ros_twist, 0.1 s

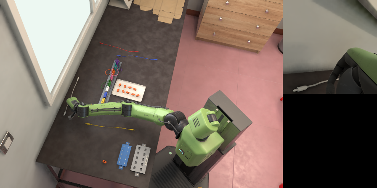R 479 -703 51, 10 -25 -96, -7 -97 25, 0, tips 17 39 106, 19 51 108, 7 44 69, -10 41 61. Base. Camera 730 223 1669, -37 -39 -84, -80 59 7

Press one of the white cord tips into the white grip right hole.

twist: {linear: {x: 0.065, y: -0.028, z: -0.020}, angular: {x: 0.15, y: -0.52, z: -0.27}}
gripper: {position: 0.000}
thumb: {thumb_x: 0.000, thumb_y: 0.000, thumb_z: 0.000}
index: {index_x: 0.000, index_y: 0.000, index_z: 0.000}
middle: {middle_x: 0.000, middle_y: 0.000, middle_z: 0.000}
ring: {ring_x: 0.000, ring_y: 0.000, ring_z: 0.000}
cmd_vel: {linear: {x: 0.000, y: 0.000}, angular: {z: 0.00}}
